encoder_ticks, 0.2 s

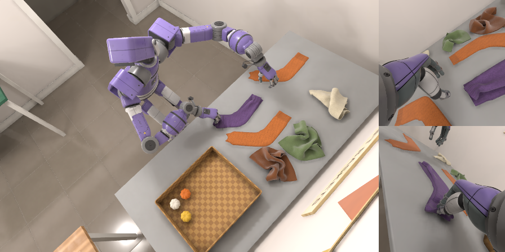R joints 80 38 -79 124 14 -68 62, 471 -5 27, 20 10 -97, 87 44 22, 0, tips 14 40 126, 21 52 126, 5 52 126, -13 46 122. L joints 98 49 -60 81 62 -66 19, 656 278 135, 0 1 -100, -99 16 0, 47, tips 15 -16 124, 21 -78 125, 4 -78 125, -13 -78 122. Torso joints 387. Base. Camera 885 -509 1311, -37 27 -89, 84 52 -19
2957,2484,1154,3462,2207,1280,2749,0,14,40,126,21,52,126,5,52,126,-13,46,122,3168,2603,1371,2967,2753,1295,2263,47,15,-16,124,21,-78,125,4,-78,125,-13,-78,122,387,0,0,2048

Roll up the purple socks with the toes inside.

3025,2444,1171,3415,2381,1213,2694,0,18,73,111,19,32,118,5,42,121,-13,46,122,3168,2603,1371,2967,2754,1295,2262,47,15,-16,124,21,-78,125,4,-78,125,-12,-79,122,387,0,0,2048
